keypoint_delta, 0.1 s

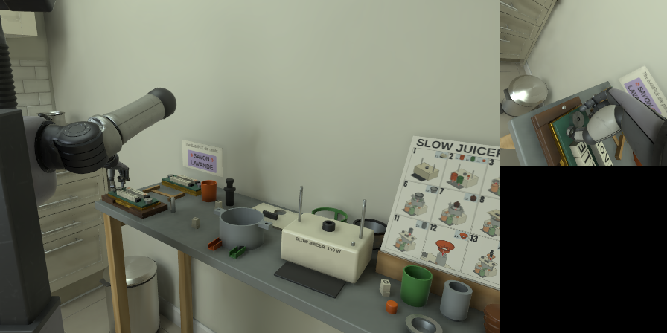R -476 443 1227, 0 100 0, 29 0 96, 21, tips 13 16 104, 13 63 105, 5 36 62, -8 34 55. Base. Camera 1331, 1 28 96, 100 -2 0

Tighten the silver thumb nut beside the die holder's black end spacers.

R503480498501499495499499505t500499500i500501500m500500500r500500500 B500500500
